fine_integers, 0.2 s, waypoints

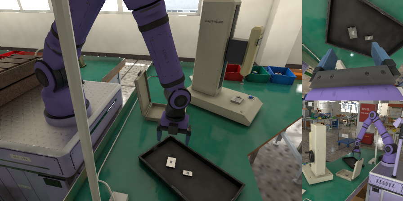R 700 -117 146, 0 0 -100, 100 -4 0, 94. Camera 719 -629 614, -17 84 -51, 98 20 0
69968,-11685,14646,22649,21764,-55,9372

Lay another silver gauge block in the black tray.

done
